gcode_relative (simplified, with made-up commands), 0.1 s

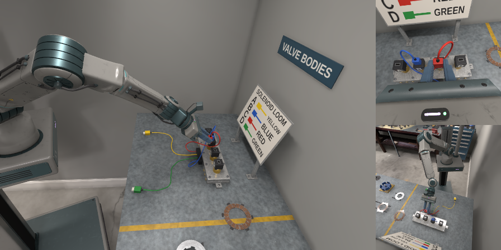R 726 -251 152, 72 -27 -64, -36 -93 0, 21. Base. Camera 315 -763 684, 41 69 -59, 88 -46 8

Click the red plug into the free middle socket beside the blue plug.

G91 G1 X7.0 Y-3.4 Z-7.7 A-0.2 B-0.1 C0.0 S10.9
